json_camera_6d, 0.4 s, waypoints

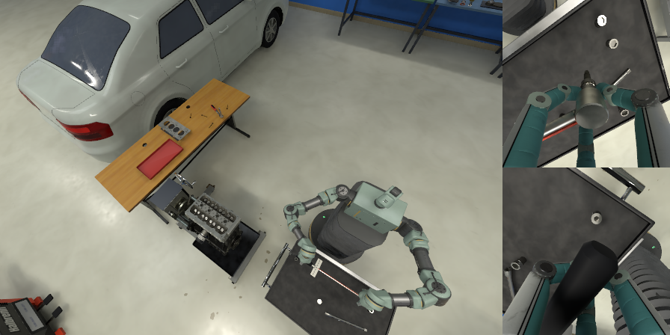R 346 605 1382, 9 58 81, 58 -69 43, 11, tips 0 1 138, -15 2 130, 21 -12 119. L 646 761 1200, 21 54 82, 78 41 -47, 14, tips 0 22 145, 11 -8 145, -9 -6 145. Base. Camera 2515, -9 -49 -87
{"right": {"position": [0.346, 0.605, 1.382], "rotation": [-0.806, -0.437, 0.398, 0.585, -0.690, 0.427], "gripper": 0.011, "thumb": [0.000, 0.001, 0.138], "index": [-0.015, 0.002, 0.130], "middle": [0.021, -0.012, 0.119]}, "left": {"position": [0.646, 0.761, 1.200], "rotation": [0.584, -0.740, 0.334, 0.784, 0.407, -0.469], "gripper": 0.014, "thumb": [0.000, 0.022, 0.145], "index": [0.011, -0.008, 0.145], "middle": [-0.009, -0.006, 0.145]}, "base": [0.000, 0.000, 0.000]}

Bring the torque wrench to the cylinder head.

{"right": {"position": [0.382, 0.562, 1.396], "rotation": [-0.645, -0.545, 0.536, 0.757, -0.550, 0.352], "gripper": 0.007, "thumb": [0.000, 0.008, 0.139], "index": [-0.010, -0.006, 0.137], "middle": [0.010, -0.006, 0.139]}, "left": {"position": [0.637, 0.786, 1.189], "rotation": [0.749, -0.608, 0.263, 0.639, 0.560, -0.527], "gripper": 0.027, "thumb": [-0.001, -0.010, 0.125], "index": [-0.023, 0.016, 0.109], "middle": [0.022, 0.016, 0.115]}, "base": [0.000, 0.000, 0.000]}
